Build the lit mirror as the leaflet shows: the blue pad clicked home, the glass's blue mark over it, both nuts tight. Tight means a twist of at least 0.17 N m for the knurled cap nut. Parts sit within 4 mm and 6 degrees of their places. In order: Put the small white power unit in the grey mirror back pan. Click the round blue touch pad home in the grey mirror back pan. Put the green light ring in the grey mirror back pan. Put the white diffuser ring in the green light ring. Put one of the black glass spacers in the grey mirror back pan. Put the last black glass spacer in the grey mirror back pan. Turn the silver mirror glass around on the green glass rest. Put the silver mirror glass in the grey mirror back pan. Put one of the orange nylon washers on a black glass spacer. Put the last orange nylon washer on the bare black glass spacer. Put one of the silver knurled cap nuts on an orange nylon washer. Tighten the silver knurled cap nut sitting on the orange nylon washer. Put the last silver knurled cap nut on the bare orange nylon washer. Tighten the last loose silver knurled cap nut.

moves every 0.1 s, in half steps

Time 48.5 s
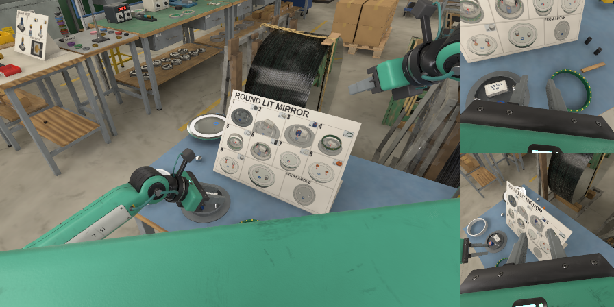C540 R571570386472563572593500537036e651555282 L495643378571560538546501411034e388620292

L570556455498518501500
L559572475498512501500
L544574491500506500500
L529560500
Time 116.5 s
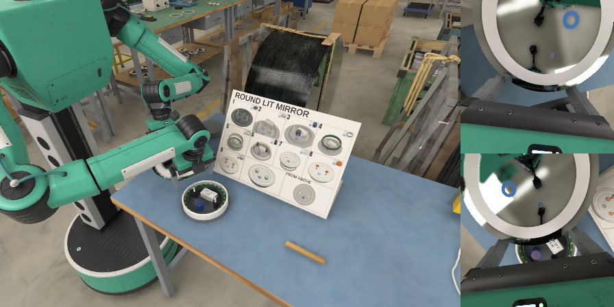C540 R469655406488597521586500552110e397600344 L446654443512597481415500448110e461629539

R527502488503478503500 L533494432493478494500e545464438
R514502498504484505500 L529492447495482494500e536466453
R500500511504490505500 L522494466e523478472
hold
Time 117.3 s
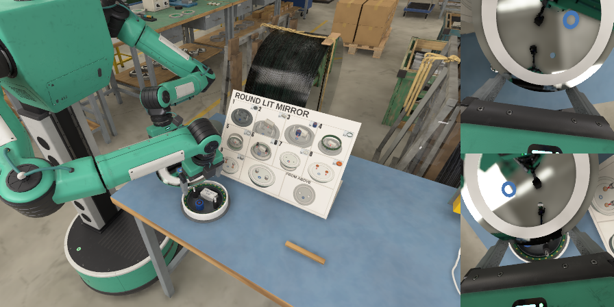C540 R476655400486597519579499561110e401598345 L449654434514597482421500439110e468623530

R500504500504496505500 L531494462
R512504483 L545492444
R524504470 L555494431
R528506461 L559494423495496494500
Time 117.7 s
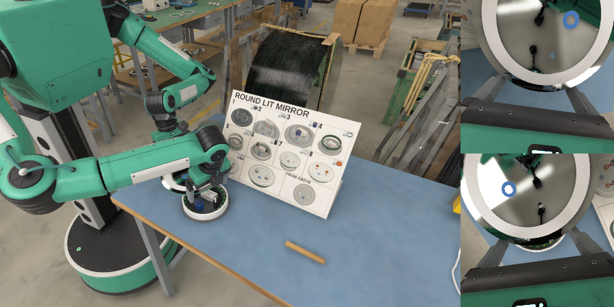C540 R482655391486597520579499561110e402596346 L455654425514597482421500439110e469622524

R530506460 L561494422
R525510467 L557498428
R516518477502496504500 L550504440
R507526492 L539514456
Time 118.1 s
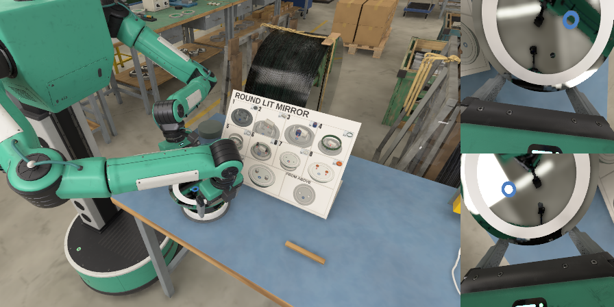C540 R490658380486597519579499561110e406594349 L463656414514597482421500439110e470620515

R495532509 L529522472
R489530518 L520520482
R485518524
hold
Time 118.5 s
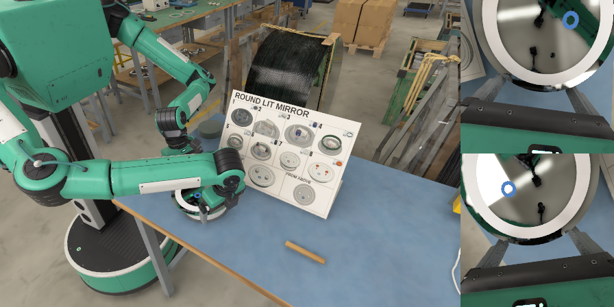C540 R491662379486597519579499561110e407595350 L463660413514597482421500439110e469621514

hold
R485506524 L517496488
R486510526 L517500488496494495500
R486512526 L517502488
R486512526 L518502487
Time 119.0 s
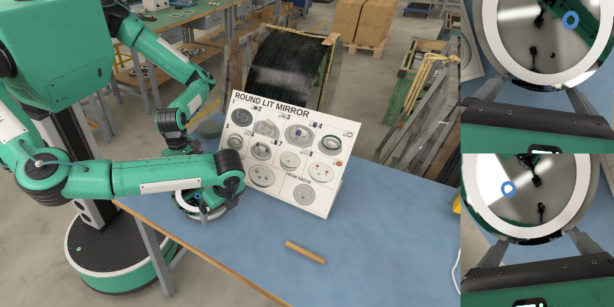C540 R491663379486597519579499561110e407596351 L463661413514597482421500438110e469622514

R485512524 L518502487495496494500
R483512525 L517502488
hold
hold
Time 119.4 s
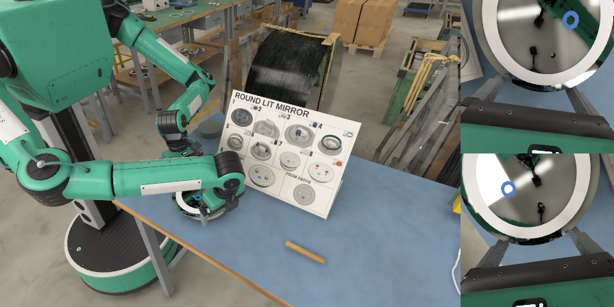C540 R491665379486597519579499561110e407596351 L464664413514597482421500438110e469622515

hold
R485510524 L517500488
R485518524 L517506488
R485520524 L517510488
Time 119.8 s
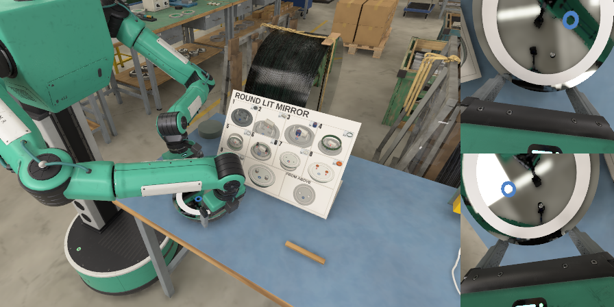C540 R491667379486597519579499561110e408597352 L464665413515597482421500438110e468623515

R485518524 L517506488
R485516524 L517504488
R482512523 L517502488
R482508523
hold
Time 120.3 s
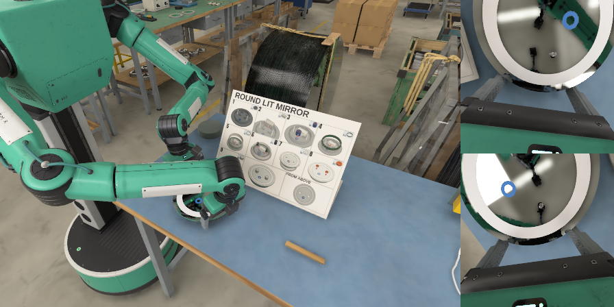C540 R491669379487597519579499561110e408598353 L464667413515597482421500438110e468624515

hold
hold
R491506515 L508498499
R498504505 L499496507
R505500496 L492494517
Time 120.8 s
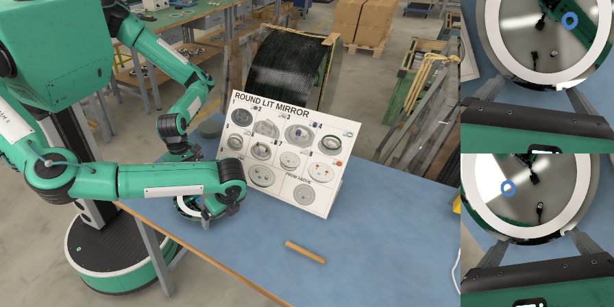C540 R491670379485597520579500562110e409598354 L463667413516597480422500437110e468624516

R509490487 L487484519
R508468488 L489458514
R502444495 L499428507
R499422498 L514406507
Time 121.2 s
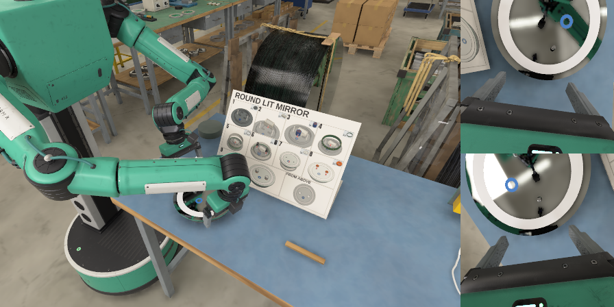C540 R493664377484597520578500562110e410595354 L462659416517596480422501437110e469622518

R497408499 L530398513501502502460
R496420502 L548402524501504502460
R497440503 L562408531503506501460
R499468503 L571416536503506501460
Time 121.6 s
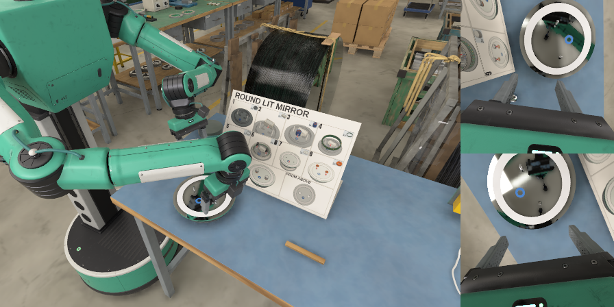C540 R493648377484597520578500562110e410588350 L473637421516597480420501440057e476612520

L576418536503506503467
L576424538
L579426539501504502500
L580428541503506501500e526440532
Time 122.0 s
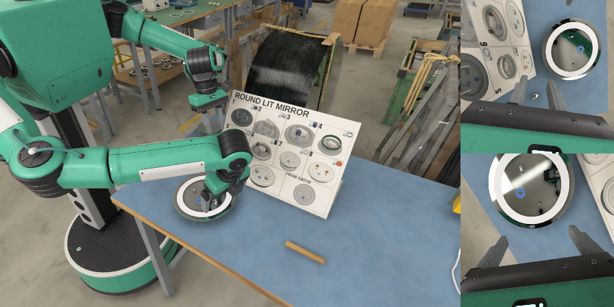C540 R493647377484597520578500562110e410588350 L488623428514597481419500442035e482601526

L582428540503506501500e527428532
L582428540503506501500e523432531
L584430541501506502500e516446521
L585432543500506500500
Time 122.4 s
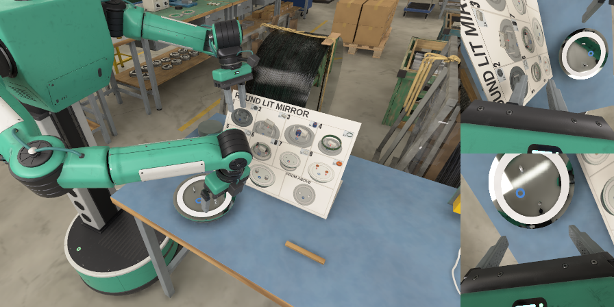C540 R493647377484597520578500562110e410588350 L505609436512598482416500446035e487588533

L587438542499504498500
L590450545496502495500
L594464548490500493500
L597486550484496490500
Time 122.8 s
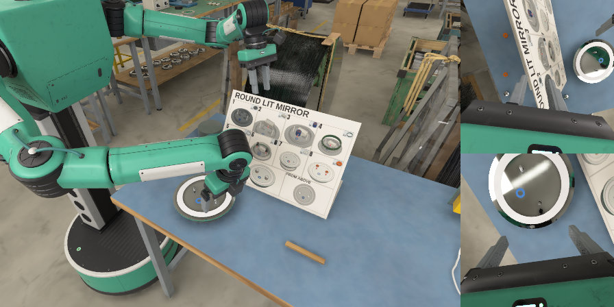C540 R493647377484597520578500562110e410588350 L525598445514597478415500448035e488581539

L597512550477492484500
L590540545472490482500
L581562538470490478500
L574576524473492479500
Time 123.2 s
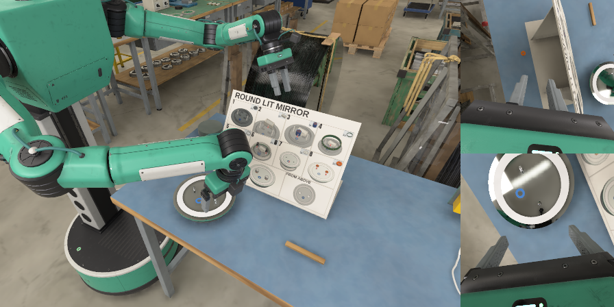C540 R493647377484597520578500562110e410588350 L544605455526589463418500442035e484586551

L570584510476494480500
L564590495477500484500
L557596485480504485500
L551598477485506487500
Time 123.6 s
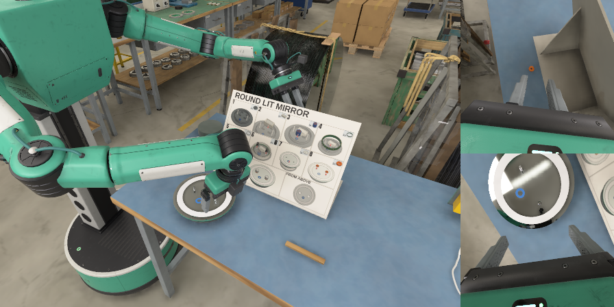C540 R493647377484597520578500562110e410588350 L560626454537577448418500442035e479596554

L546600470487506491500
L540602467490506492500
L535604465490504493500
L528604465493502494500
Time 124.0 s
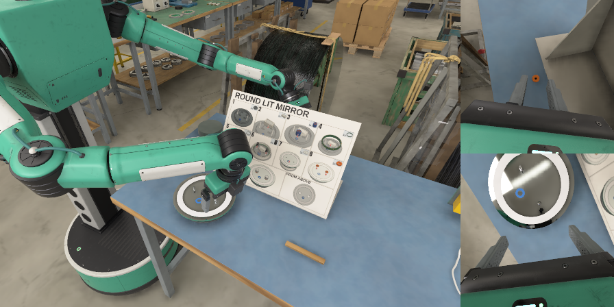C540 R493647377484597520578500562110e410588350 L569644449538572442416500445035e478605544

L523600468497502497500
L514582472
L505560478499500498500
L499532487
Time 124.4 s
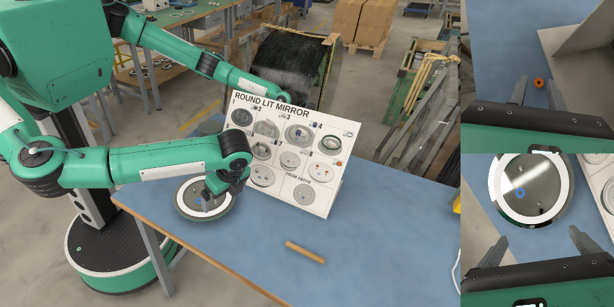C540 R493648377484597520578500562110e410588350 L573663443538571440416500446035e477610532

L496512495
hold
hold
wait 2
L497496499
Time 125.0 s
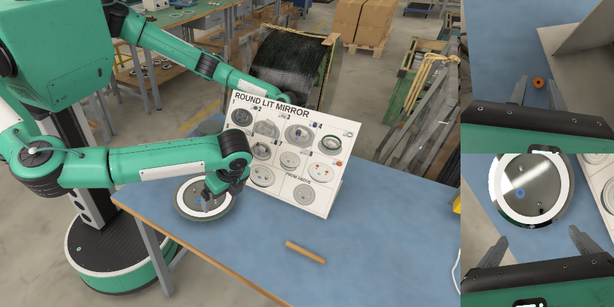C540 R493647377484597520578500562110e410588350 L573664443539570441416500446035e477611531

L497494497
hold
hold
hold
L497500499
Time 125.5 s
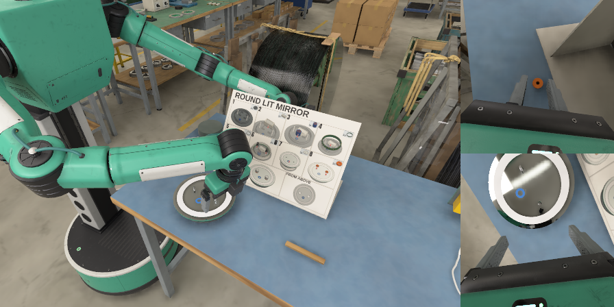C540 R493647377484597520578500562110e410588350 L573663443539570441416500446035e477611531

L498502496
L498506495
L499506494
L497506493
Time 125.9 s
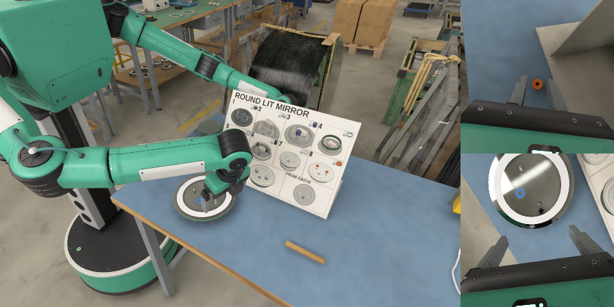C540 R493647377484597520578500562110e410588350 L574665442539570440416500446035e477611529

L499506492
L499508492
L499506494
L498504495
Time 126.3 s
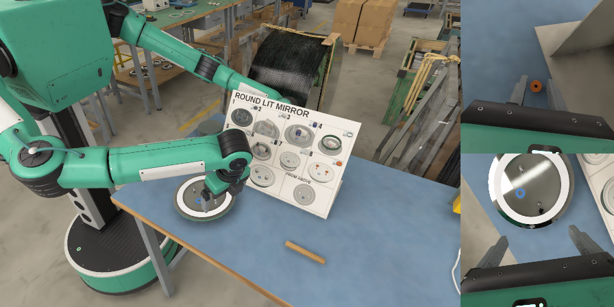C540 R493647377484597520578500562110e410588350 L574667440539570440416500446035e477612526

L498506496
L499506494
hold
L497500499
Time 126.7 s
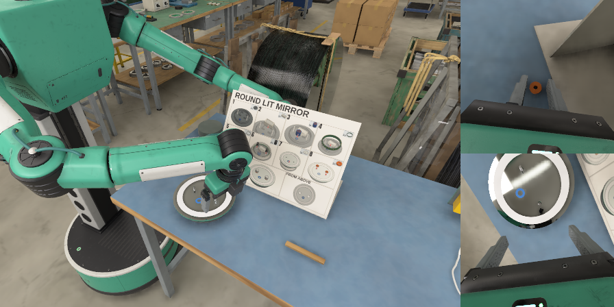C540 R493647377484597520578500562110e410588350 L574669439539570440416500446035e477612524

L496500502
L496500502
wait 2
L496502502500500500465
hold
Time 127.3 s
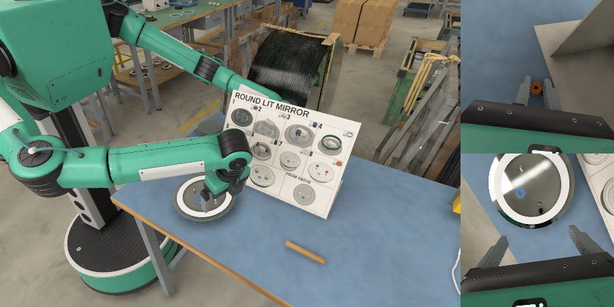C540 R493647377484597520578500562110e410588350 L574669439539570440416500446021e476612524

hold
hold
L498492501
L498470501
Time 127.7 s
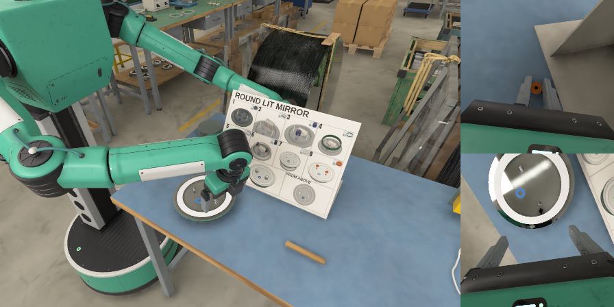C540 R493648377484597520578500562110e410588350 L574668439539570440416500446021e476612524

L497438499
L494406501
L488390503501504502500
L482388504503506501500
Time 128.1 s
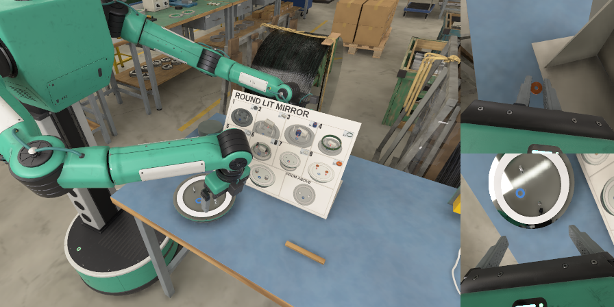C540 R493647377484597520578500562110e410588350 L573652440538571440416500446021e479607532

L476390504503508501500e512470527
L468392508503510503500
L465392509502514504500
L459392512503514503500
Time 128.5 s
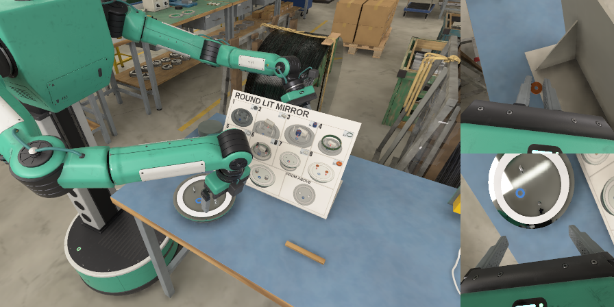C540 R493647377484597520578500562110e410588350 L567628441532572439412500453021e481600539

L455394512503516503500
L449396510503516503500
L444400508503518503500
L433408502506518504500
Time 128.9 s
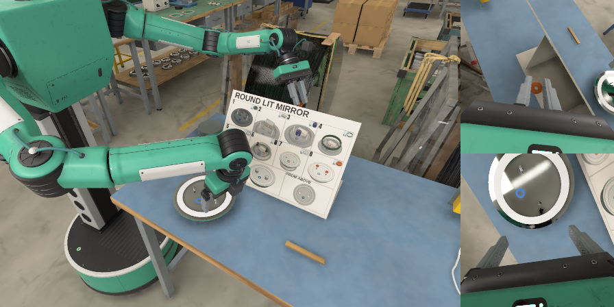C540 R493647377484597520578500562110e410588350 L556607444525575438407501464021e483592546

L422418493506518504500
L408436480508516503500
L399456471508514503500
L393478463506512504500
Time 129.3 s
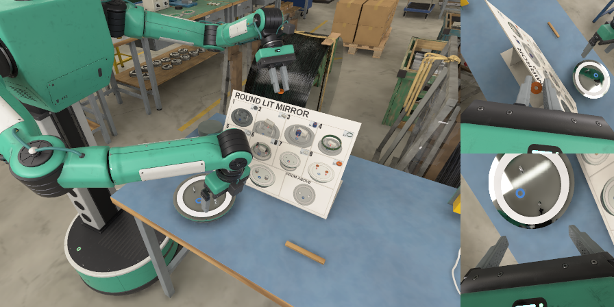C540 R493647377484597520578500562110e410588350 L537596440517578440404501473021e484587549

L394498456505512502500
L395514453505510502500
L398524449503510503500
L401534450501510502500
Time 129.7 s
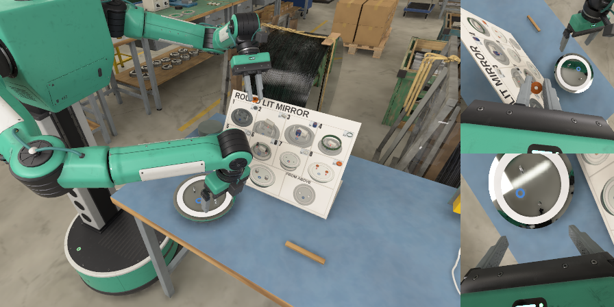C540 R493647377484597520578500562110e410588350 L517599431512580442402500480021e484589546

L405544451500512500500
L410550451497512499500
L415556453496512500500
L418562454494514501500
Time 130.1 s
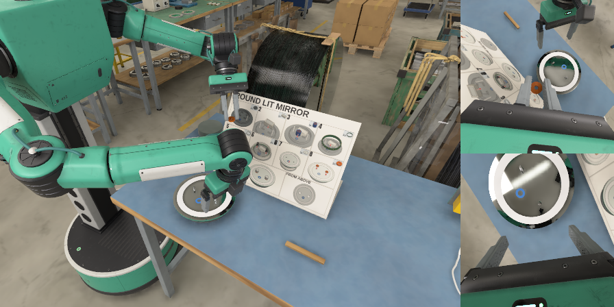C540 R493647377484597520578500562110e410588350 L499611421507579439401500488021e482596542

L420568455491514500500
L423572456491514500500
L427574456491514500500
L431578459491514500500
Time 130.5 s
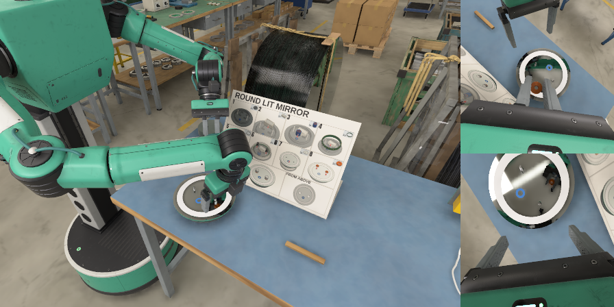C540 R493647377484597520578500562110e410588350 L484626411501575434400500499021e478607538

L434580462491512500500
L441578467491510500500
L450574472494510501500
L462572480494508501500
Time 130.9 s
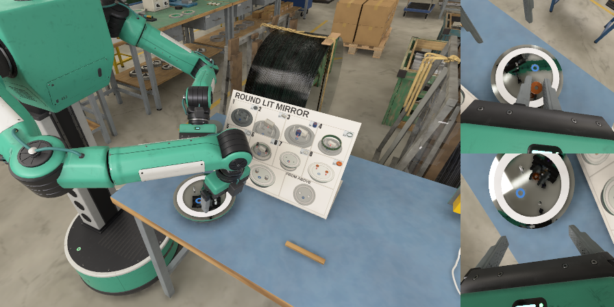C540 R493647377484597520578500562110e410588350 L473642404496572430400500506021e472617535

L472568486496506500500
L481560493
L489544496
L495522498
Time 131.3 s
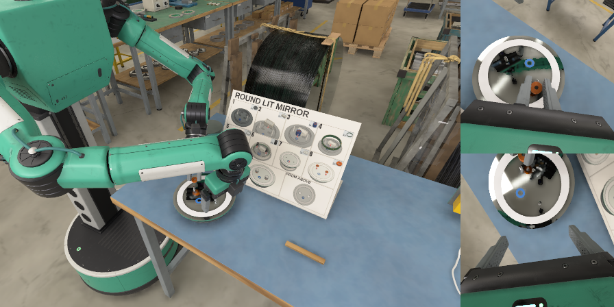C540 R493647377484597520578500562110e410588350 L470654402494571429400500508021e468623535

hold
hold
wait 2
L499498503
hold
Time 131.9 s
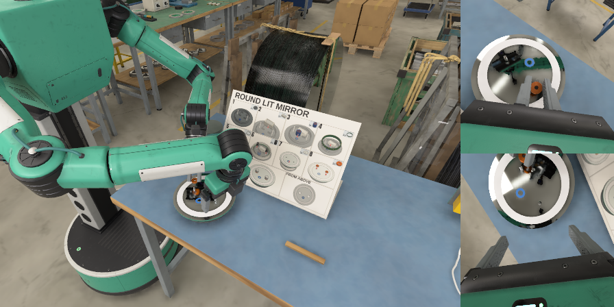C540 R493647377484597520578500562110e410588350 L470654403495571430400500508021e467623535

L499498503
hold
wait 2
L497498499
L496500495
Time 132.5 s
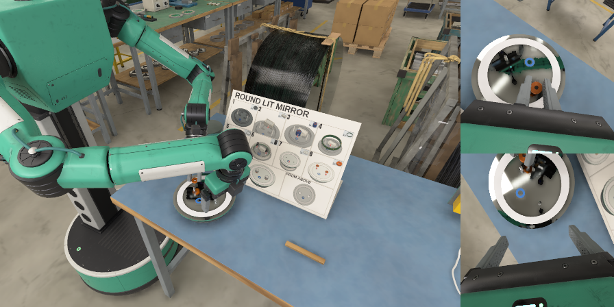C540 R493647377484597520578500562110e410588350 L470654403494571429400500508021e467623535

L496500491
L495500489
L495500489
L495500489
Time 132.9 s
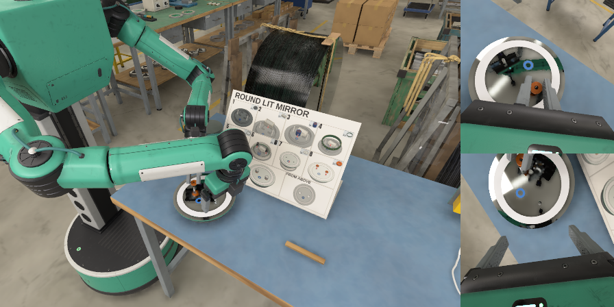C540 R493647377484597520578500562110e410588350 L469654401494571430400500508021e467624533

L495500489
L496502491
L498506496
L498510501
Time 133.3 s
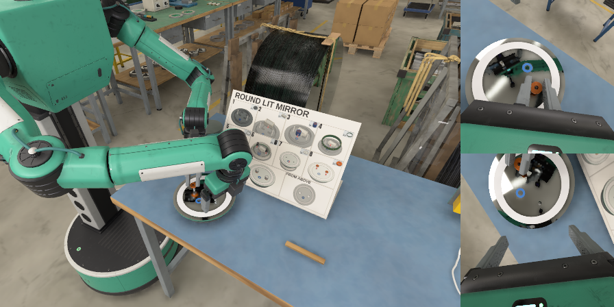C540 R493647377484597520578500562110e410588350 L469655399494571430400500508021e467624531

L499510503
L498510501
L499514503
L497514503
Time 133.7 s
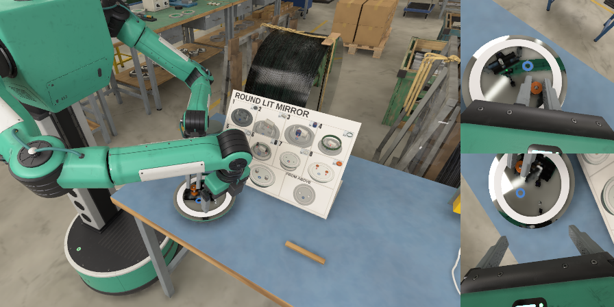C540 R493648377484597520578500562110e410588350 L469658399495571429400500508021e466625531

L497510503
L496506502
hold
hold
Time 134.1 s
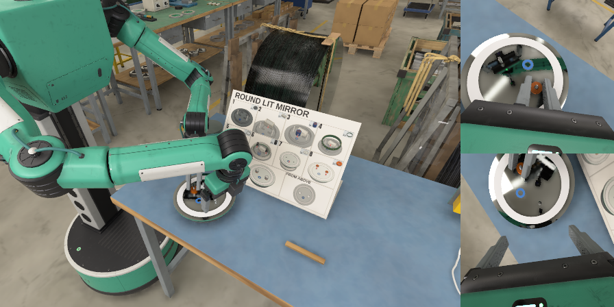C540 R493647377484597520578500562110e410588350 L469659398495571429400500508021e466626531

R482498495503508501500 L497498503500500500514
R466496489506516504500 L497494503500500500509
R451494483509526505500 L497472503
R445492481511532506500 L498444505
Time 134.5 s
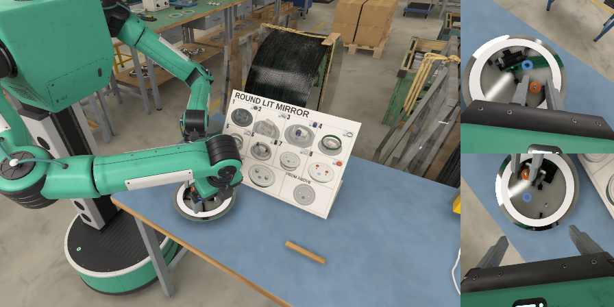C540 R486647374485595526586500551110e404589344 L469656399495571429400500508030e466625531

R439496477512534508500 L499428531500496500500
R439496477514536507500e433528458 L500426564500490500520
R437494478513536505500 L498442593500486500500
R437494478512536503500 L497460609500484500500
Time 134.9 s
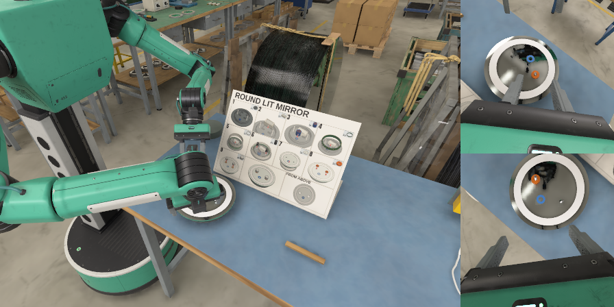C540 R474646370489592538596500527110e389594334 L469643413500571429400500500050e468621542

R437494478514536502500 L495478616500482500500
R439494477514536502500 L496490618500482500500
R441494476514536502500 L498496617500482500500
R441494476514536502500 L501500618500480500500
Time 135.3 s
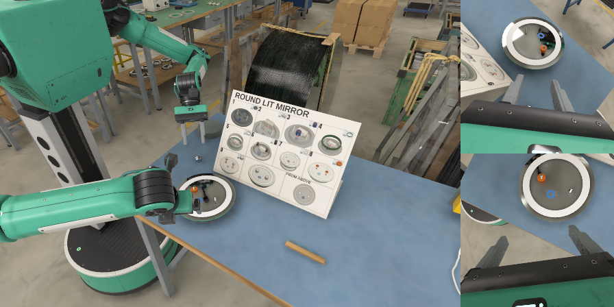C540 R463646365498588547600500504110e371597326 L468641435508571430401500489050e462616566

R441494476515536500500 L509500617500480500500
R441494476514536498500 L521500615500480500500e460432610
R443494475514536498500 L540500609500478500500e466422599
R442496474514534498500 L559502601500476500500e469422582
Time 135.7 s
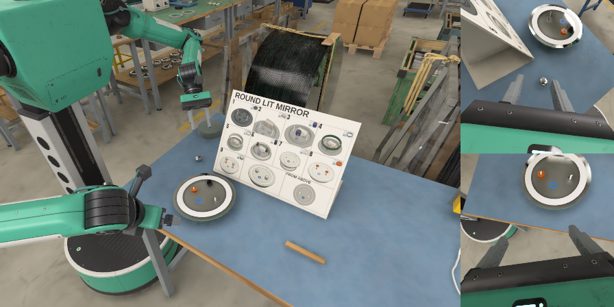C540 R449645360514582555597500475110e351597320 L475641461520570432404500472050e453603589

R442496474514534496500 L577502588500476500500
R442494474513536494500 L594500572500476500500
R444494473513536494500 L605500553502478499500
R444494473513536494500 L612500539502480499500
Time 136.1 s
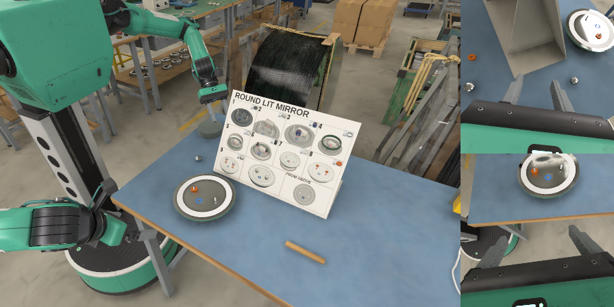C540 R438644354532576556587500451110e330593317 L495642474531571436410500456050e449592598

R443494471512536492500 L617502531500480500500
R443494471511536491500 L616504524500480500500
R444494473511534491500 L615510521499482498500
R449494475509530491500 L613516517501482497500e527524463
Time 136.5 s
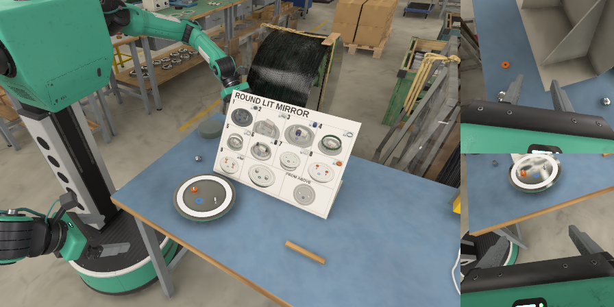C540 R426643348550569552572500430110e310582317 L519643479539570441416500445050e453594594

R458496480507526492500 L611528513502482499500
R467498484506520493500 L607540509500484500500
R481498491503512497500 L591562498500488500500
L572576489501490497500
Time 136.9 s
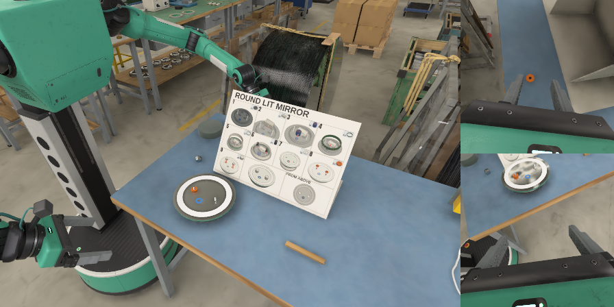C540 R421642345559566547562500422110e301572318 L540653480544571445422499437050e458601585

L544574485
L520558486
L503532492
R496498502
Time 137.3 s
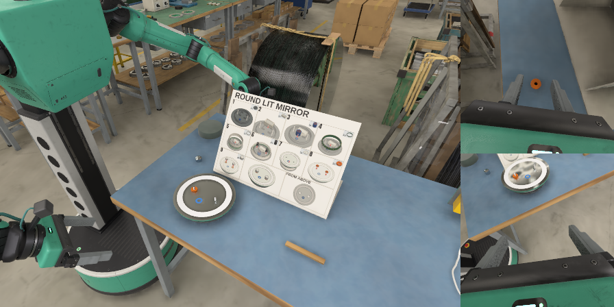C540 R421642345559566547562500422110e301572318 L545663477546571446424500435050e460608578

L498500501
hold
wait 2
R499498503
R498498505
